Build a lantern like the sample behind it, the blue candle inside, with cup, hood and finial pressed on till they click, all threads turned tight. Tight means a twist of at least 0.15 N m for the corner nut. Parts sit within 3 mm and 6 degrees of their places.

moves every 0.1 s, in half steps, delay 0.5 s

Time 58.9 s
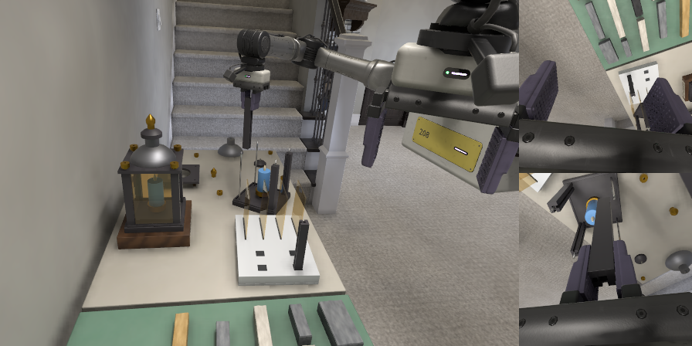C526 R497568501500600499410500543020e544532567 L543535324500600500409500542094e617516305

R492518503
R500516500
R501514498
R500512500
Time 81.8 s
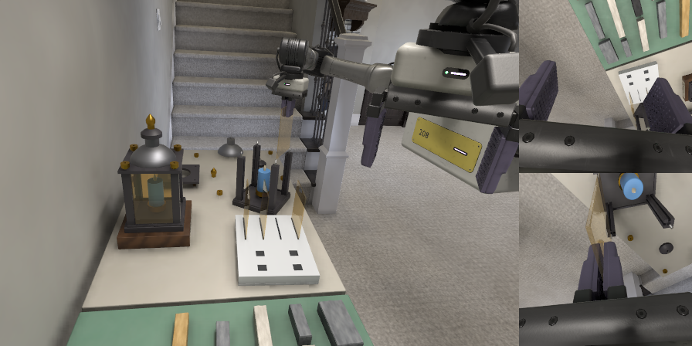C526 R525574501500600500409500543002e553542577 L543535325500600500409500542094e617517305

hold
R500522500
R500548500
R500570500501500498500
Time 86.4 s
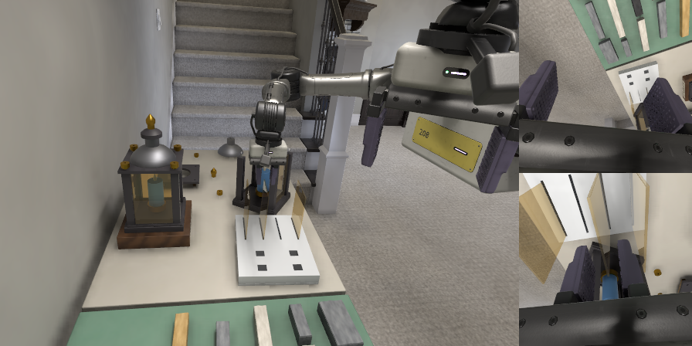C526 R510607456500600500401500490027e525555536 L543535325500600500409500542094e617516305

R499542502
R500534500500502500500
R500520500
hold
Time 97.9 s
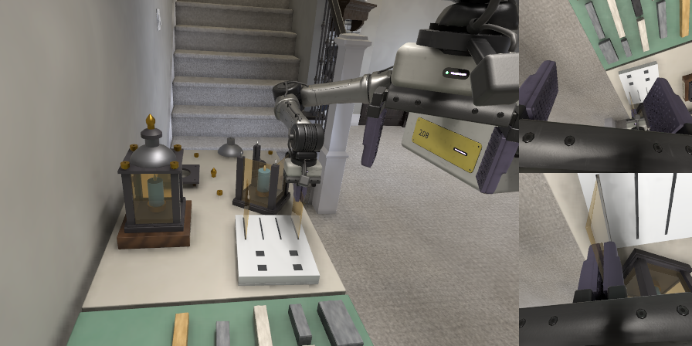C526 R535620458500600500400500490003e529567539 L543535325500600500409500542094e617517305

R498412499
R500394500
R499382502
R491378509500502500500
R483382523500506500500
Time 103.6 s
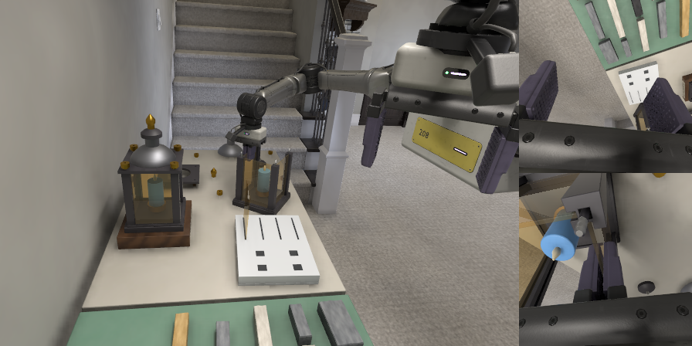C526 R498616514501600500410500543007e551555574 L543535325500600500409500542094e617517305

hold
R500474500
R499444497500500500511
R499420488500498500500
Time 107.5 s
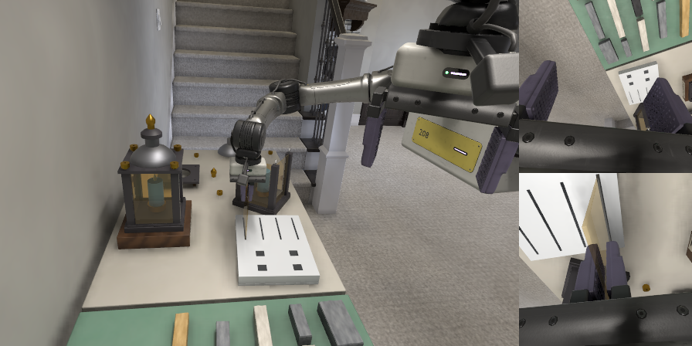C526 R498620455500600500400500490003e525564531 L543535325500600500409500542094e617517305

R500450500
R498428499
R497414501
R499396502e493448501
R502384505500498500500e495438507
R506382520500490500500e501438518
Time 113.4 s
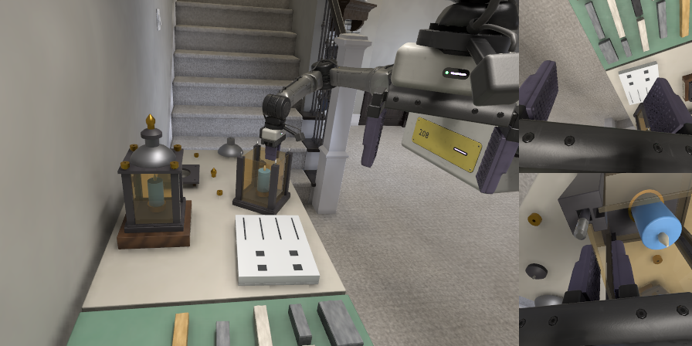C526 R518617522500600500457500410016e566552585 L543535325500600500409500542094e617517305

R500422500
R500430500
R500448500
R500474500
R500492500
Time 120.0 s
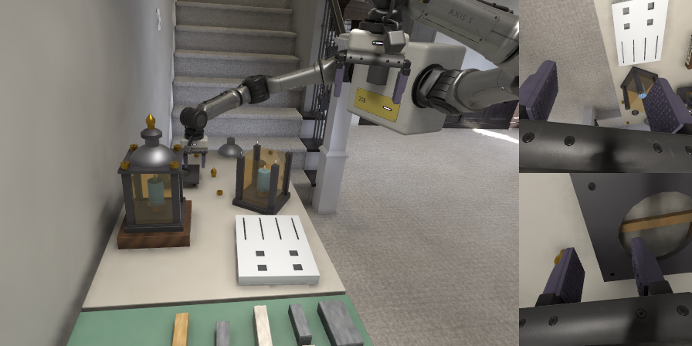C526 R447640540501600500401501485046e500575598 L551535406500600500403500525094e628517399

hold
R500500500500500500479
R500500500
hold
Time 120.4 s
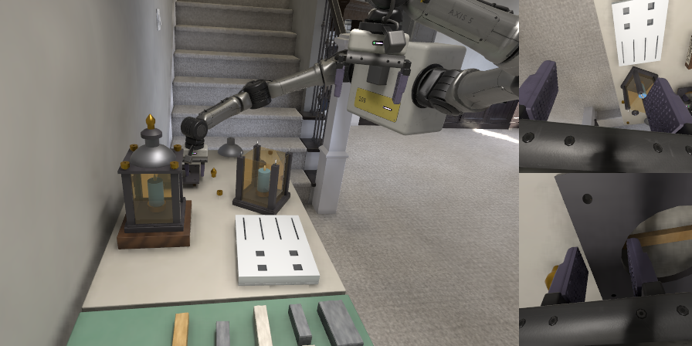C526 R447647540500600500401500485044e502579597 L551535406500600500403500525094e628517399

hold
hold
hold
hold
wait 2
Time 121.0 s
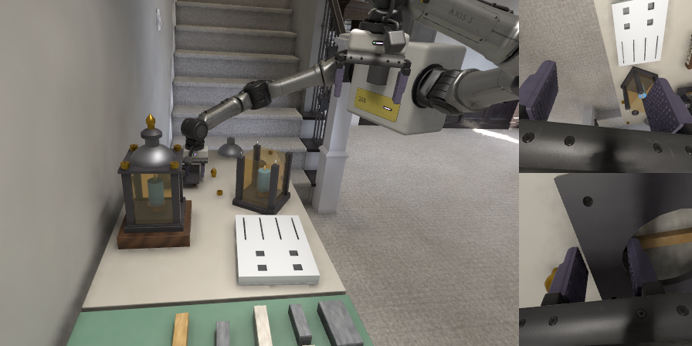C526 R447647540500600500401500485042e502579597 L551535406500600500403500525094e628517399

hold
R500472500e492480508
R500440500
R502406496499498502500
R510386493500494500500
R531380485500482500500
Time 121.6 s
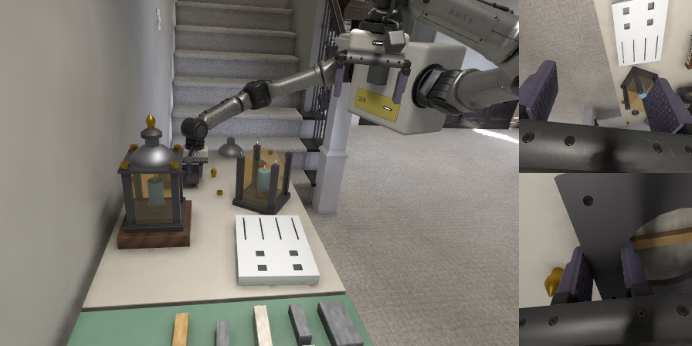C526 R447647540500600500401500485032e502579597 L551535406500600500403500525094e628517399

R553388475500472500500
R575406465500462500500e492456523
R590422459500452500500
R601438455500446500500
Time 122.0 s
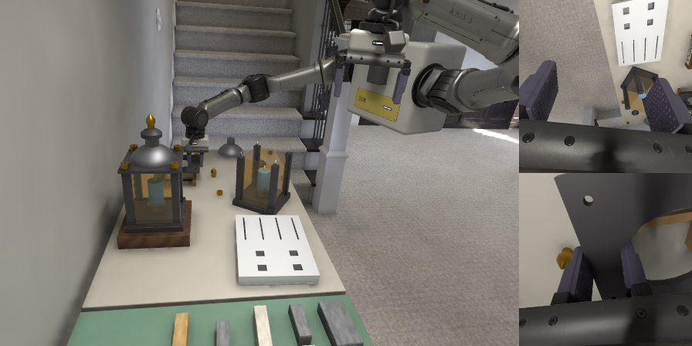C526 R448630539500600500401500484032e499571602 L551535406500600500403500525094e628517399

R607448451500444500500
R610452450500442500500
R610452450498442499500
R606454453498444499500
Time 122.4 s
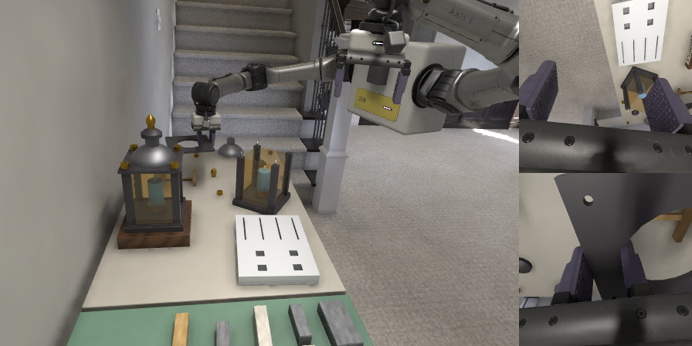C526 R463610533500600500409500458032e498562607 L551535406500600500403500525094e628517399

R596462455498450499500
R564494469498466499500
R531526483498484499500
R511526496500494500500
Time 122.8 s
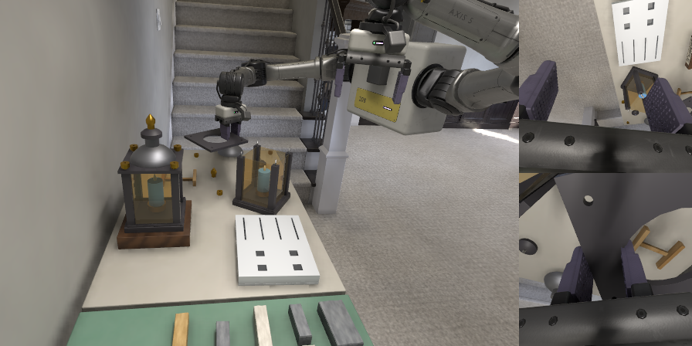C526 R486599523500600501435501424032e497559603 L551535406500600500403500525094e628517399

R503508499
hold
R498498499497500501500
R500498500
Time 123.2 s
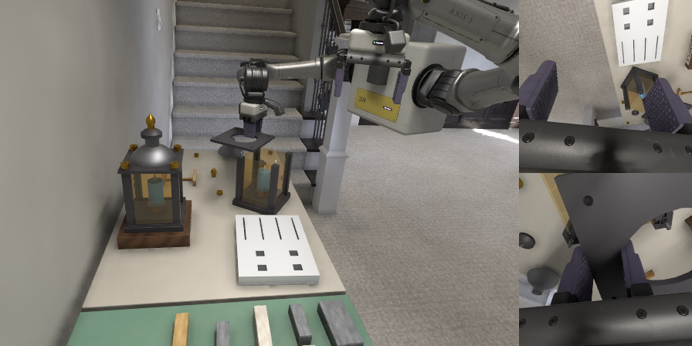C526 R501598516501600500456501410032e496559598 L551535406500600500403500525094e628517399

R504498502
R520500504
R539502511e500498509
R558502517497500501500
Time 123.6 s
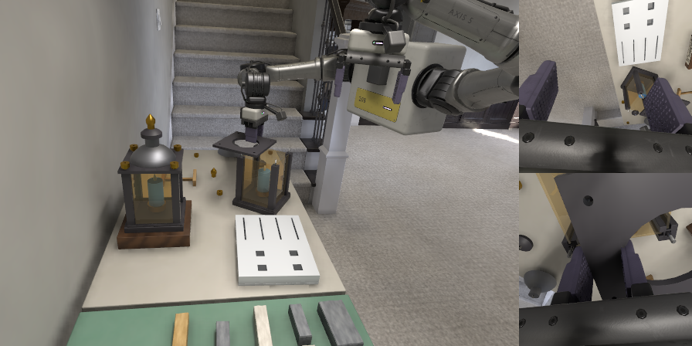C526 R501599516500600501457501410032e496560597 L551535406500600500403500525094e628517399

R564504518
R556512516
R541516512
R520508504
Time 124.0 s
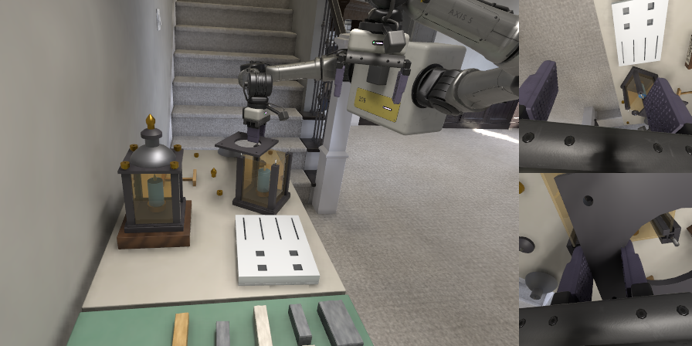C526 R505600518500600500457500410032e496560598 L551535406500600500403500525094e628517399

hold
R498498499
hold
hold
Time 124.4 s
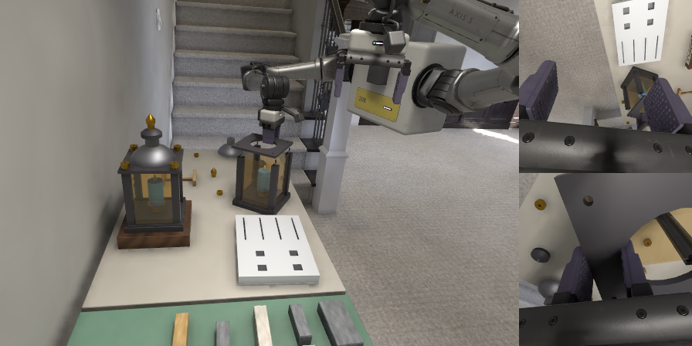C526 R517602521500600500457500410032e497563600 L552535406500600500403500525094e628517399

R500502500
R500504500
R500508500
R500508500499498502500
R500510500
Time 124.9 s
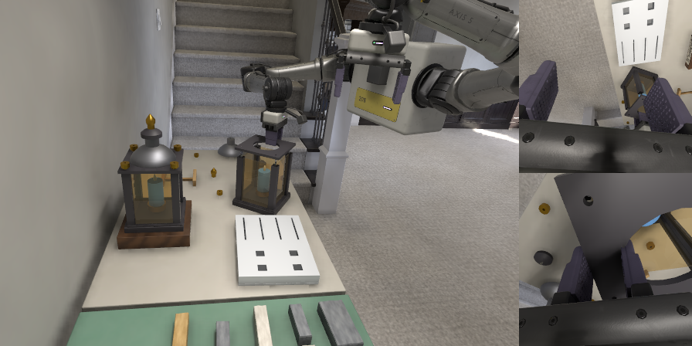C526 R518602521500600500457500410032e497563600 L551535406500600500403500525094e628517399

R498508499
R498510499
R500510500
R500510500
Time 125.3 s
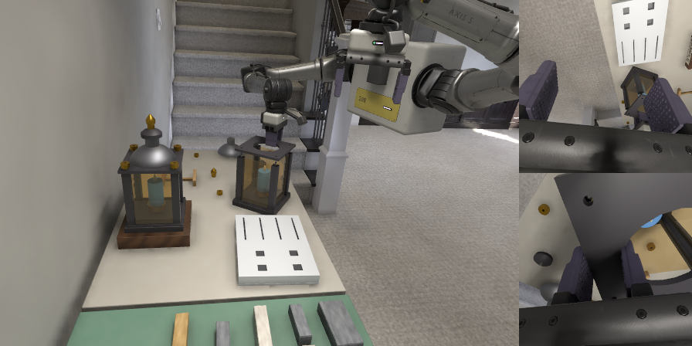C526 R518604521500600500457500410032e497564600 L551535406500600500403500525094e628517399

R500508500
R500508500
R498506499
hold
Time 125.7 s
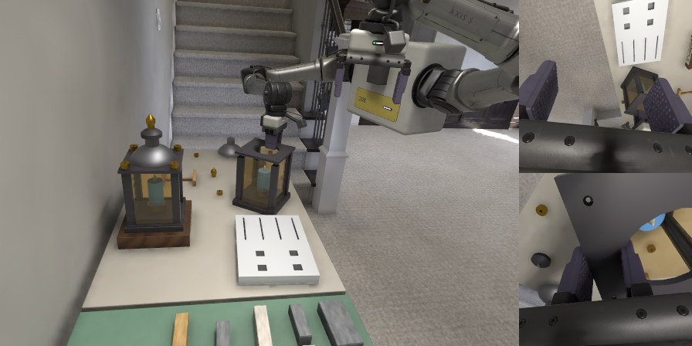C526 R518607521500600500458500409032e498565600 L551535406500600500403500525094e628517399

hold
hold
R500500500500500500515
hold
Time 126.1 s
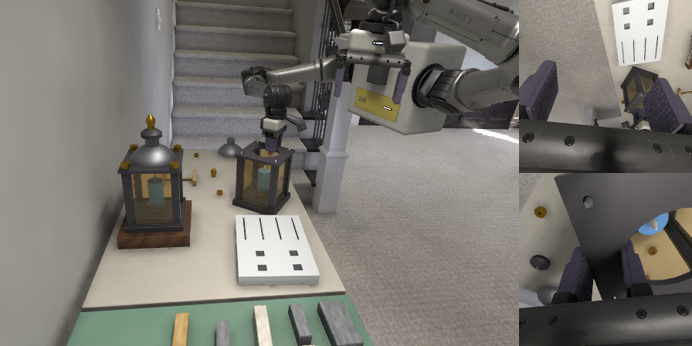C526 R518609521500600500458500409032e498566601 L551535406500600500403500525094e628517399

hold
hold
hold
hold
hold
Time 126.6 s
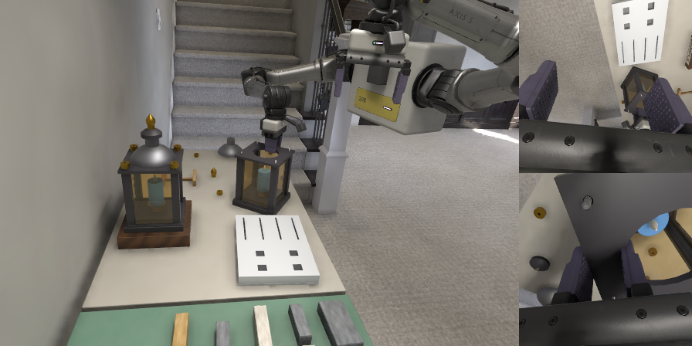C526 R518609521500600500458500409032e498566601 L551535406500600500403500525094e628517399

hold
R500474500
R492446499500500500497
R463434495500494500500
R429442488500488500500
R402470485500484500500
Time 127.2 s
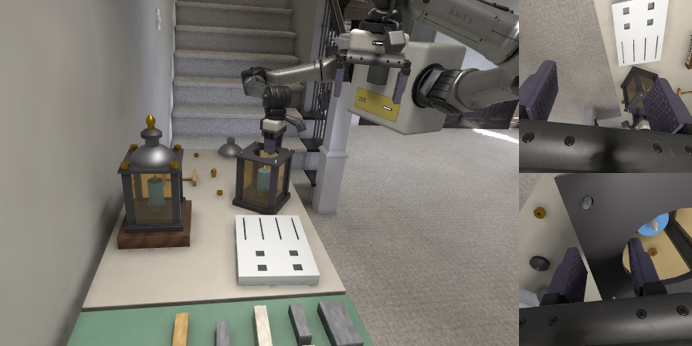C526 R518609521500600500458500409047e498566601 L551535406500600500403500525094e628517399

R385500482502482501500
R381522482502480501500
R385538482499480502500
R402564485499482502500e502514477
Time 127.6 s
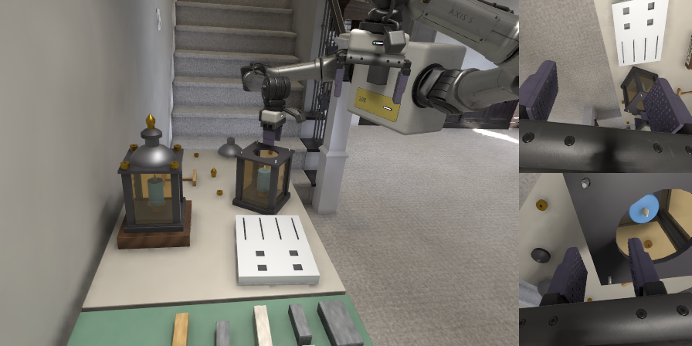C526 R512598520500600500461500408047e496559600 L551535406500600500403500525094e628517399

R422588487499486502500
R451608492499492502500
R476620496499496502500
R492622499
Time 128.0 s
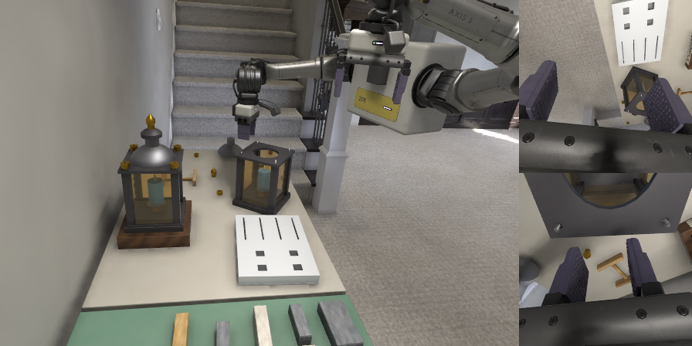C526 R488599517501600500474501404044e496559597 L551535406500600500403500525094e628517399

R498610499
R502586501
R502558501
R500530500
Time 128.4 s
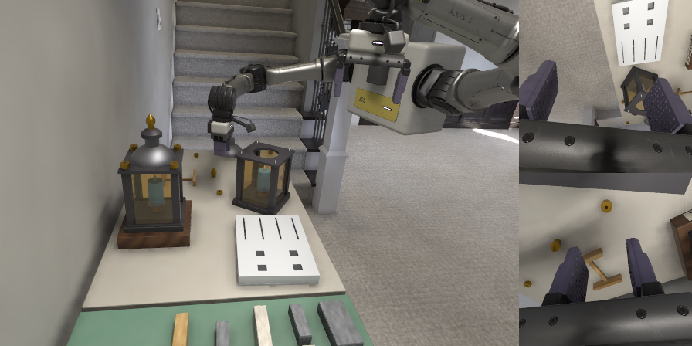C526 R474618514500600500482500402044e498567592 L551535406500600500403500525094e628517399

hold
hold
hold
R502520501500500500495
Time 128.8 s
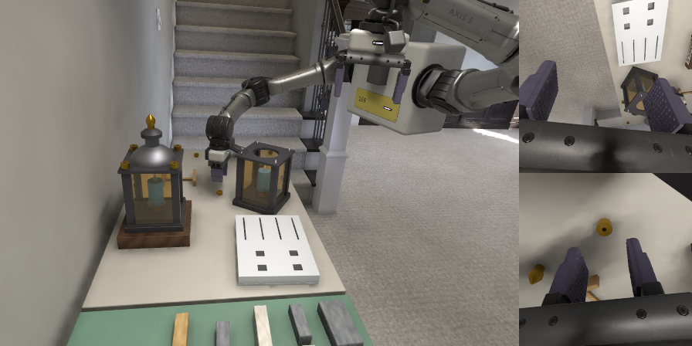C526 R473639514500600500482500402044e501576589 L551535406500600500403500525094e628517399

R502542501500500500490e506514492
R502552501
R502544501
R500526500
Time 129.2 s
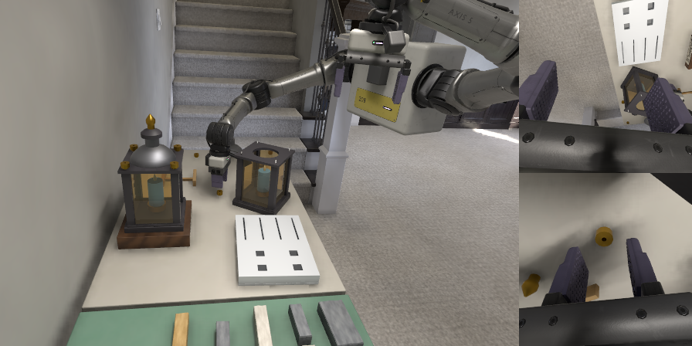C526 R473641514500600500482500402044e501577589 L551535406500600500403500525094e628517399

R500508500
hold
R500500500500500500479
hold
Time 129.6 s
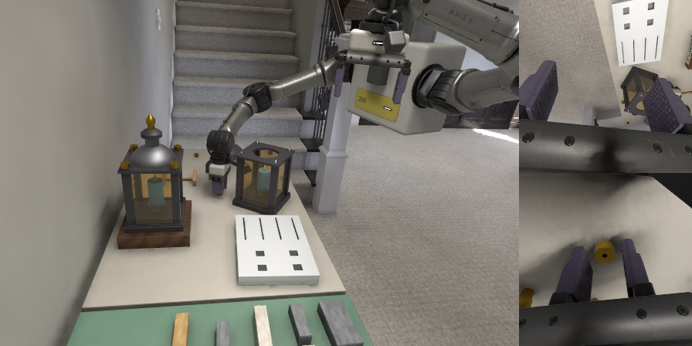C526 R473650514500600500482500402034e503581587 L551535406500600500403500525094e628517399

hold
hold
hold
hold
R500500500500500500491
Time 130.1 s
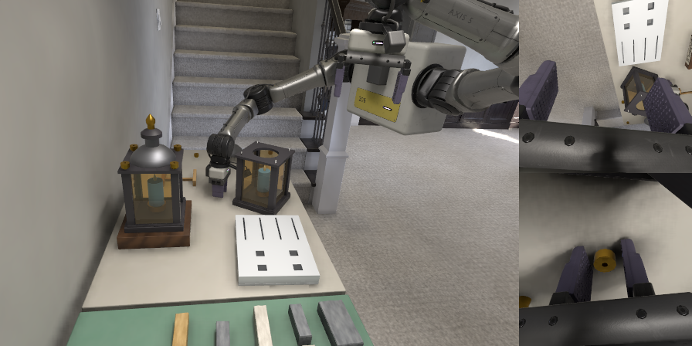C526 R473651514500600500482500402033e503581587 L551535406500600500403500525094e628517399

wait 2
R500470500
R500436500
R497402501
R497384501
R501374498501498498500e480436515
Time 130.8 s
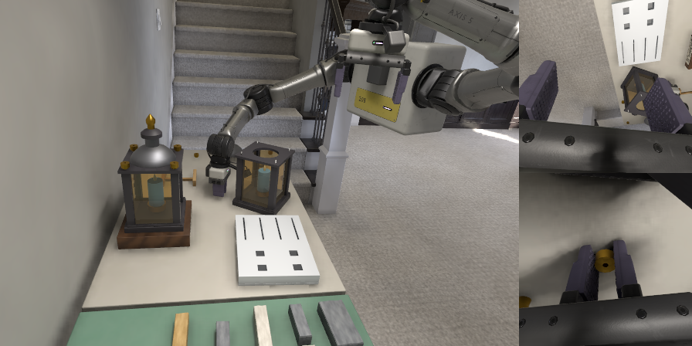C526 R473651514500600500482500402020e503581587 L551535406500600500403500525094e628517399

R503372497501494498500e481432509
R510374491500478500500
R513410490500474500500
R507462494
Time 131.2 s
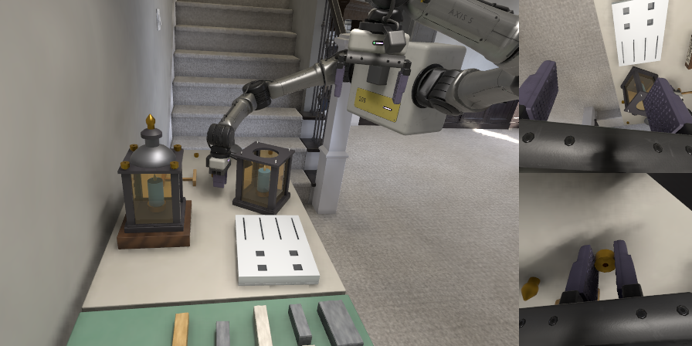C526 R473636514499600500482499402021e500573591 L551535406500600500403500525094e628517399

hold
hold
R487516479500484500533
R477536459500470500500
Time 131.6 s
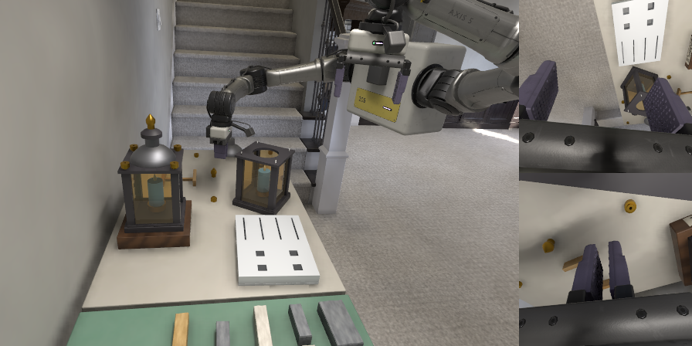C526 R475609513499600499493499400011e496560592 L551535406500600500403500525094e628517399

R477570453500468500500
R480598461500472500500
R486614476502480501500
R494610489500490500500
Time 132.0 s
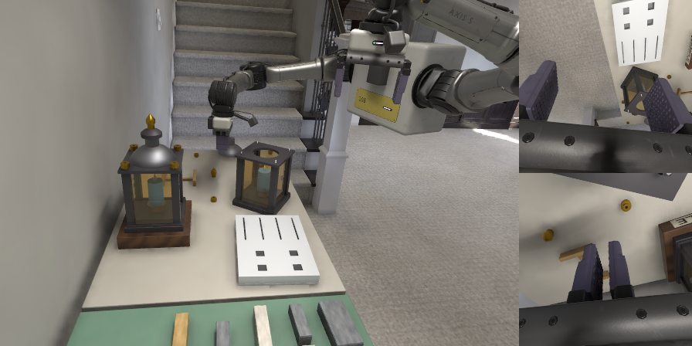C526 R475607513500600500497500400011e496561590 L551535406500600500403500525094e628517399

R497590497
R499564502
R500532500
R500512500
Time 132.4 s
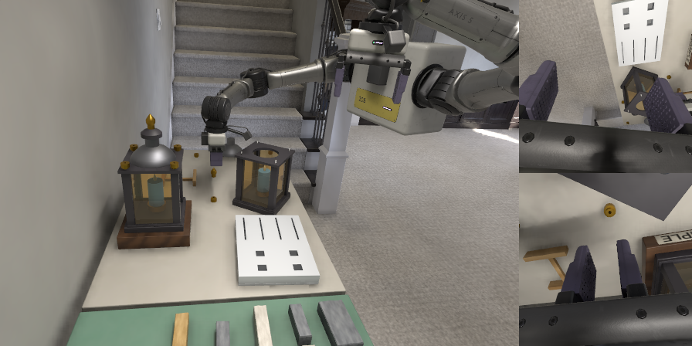C526 R470624504500600500519500402035e500569578 L551535406500600500403500525094e628517399

hold
R499500502
R497500501502500501497
R489510500
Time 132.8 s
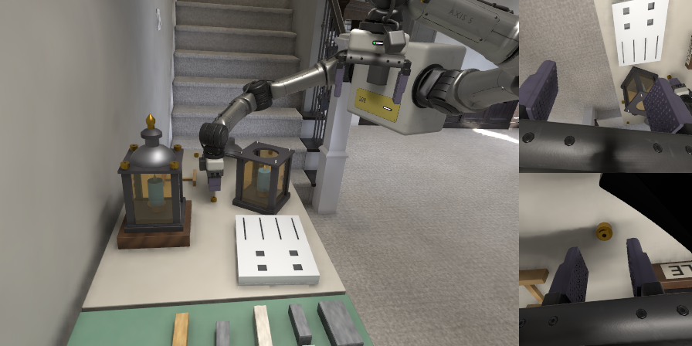C526 R470641503501600500522500402044e503576575 L551535406500600500403500525094e628517399

R481522498500500500492
R484532497
R494538499500500500491
R500538500e509510489
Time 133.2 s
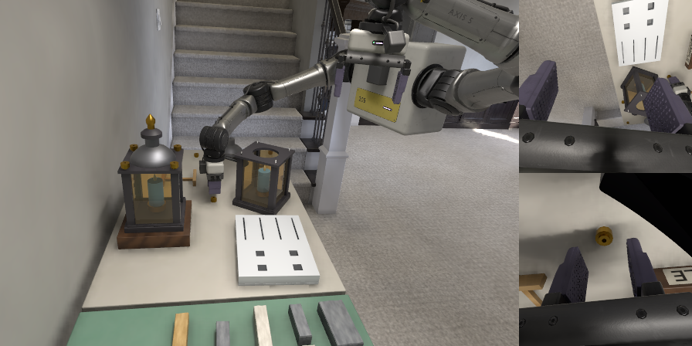C526 R469641503500600500522500402044e503576575 L551535406500600500403500525094e628517399

R500532500
R498516499
hold
R500500500
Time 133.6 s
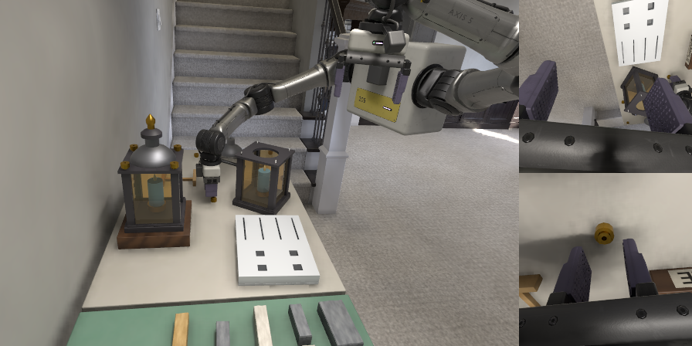C526 R466646502500600500522500402033e505579571 L551535406500600500403500525094e628517399

R500500500499500502480
hold
R500500500500500500500
hold
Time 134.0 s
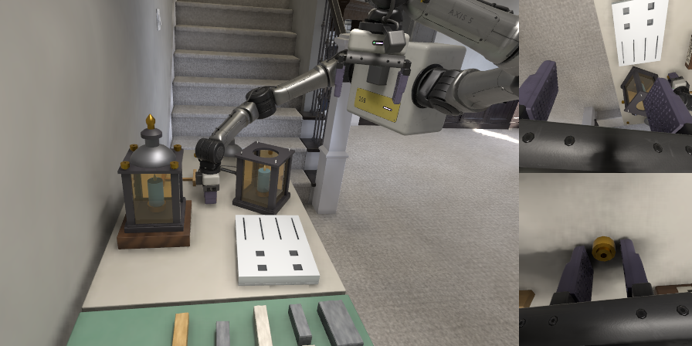C526 R466652503500600500522500402033e506580569 L551535406500600500403500525094e628517399

R500500500
hold
hold
hold
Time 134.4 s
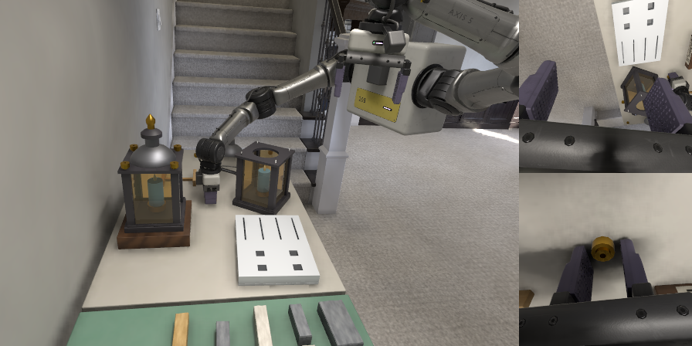C526 R466652503500600500522500402033e506580570 L551535406500600500403500525094e628517399

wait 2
R500476500
R500452504
R494440524500498500500
R490444546500496500500
R487466573501494498500
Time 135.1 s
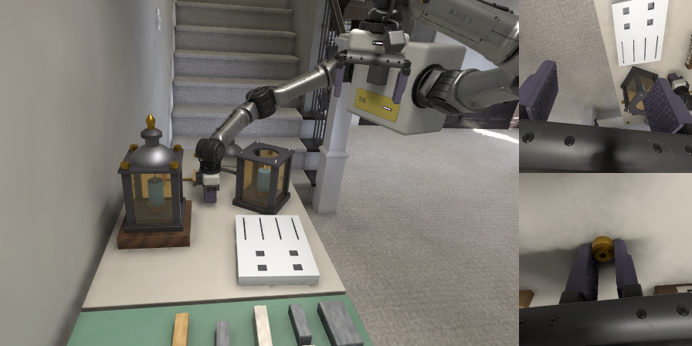C526 R466652502500600500522500402021e506580570 L551535406500600500403500525094e628517399

R486488590500490500500
R489502598499490502500
R494504598498490505500e497492600
R506504590493490516500e503488611
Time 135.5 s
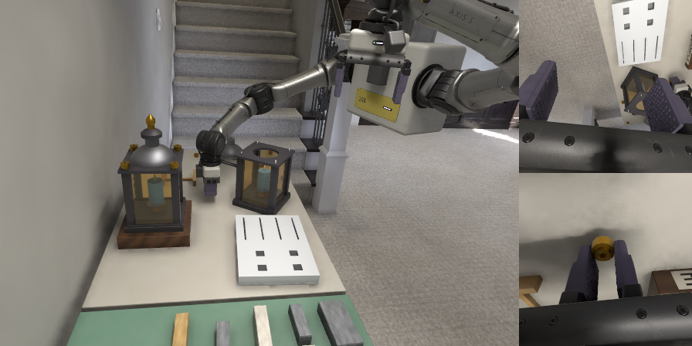C526 R466642506499600500523500403021e502575578 L551535405500600500403500525094e628517399

R521504581490490526500
R535508575487490534500
R541510566486490537500
R540508553482492545500
